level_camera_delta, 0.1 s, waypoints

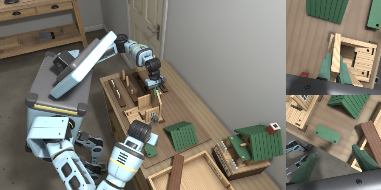R 24 833 480, 17 93 34, 90 0 -44, 80. L 86 895 829, 14 94 -31, -91 0 -42, 12. Base. Camera 1923, 0 73 68, 100 0 0

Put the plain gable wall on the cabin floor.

R500500500501501500500 L498502500500500500489 B500500500
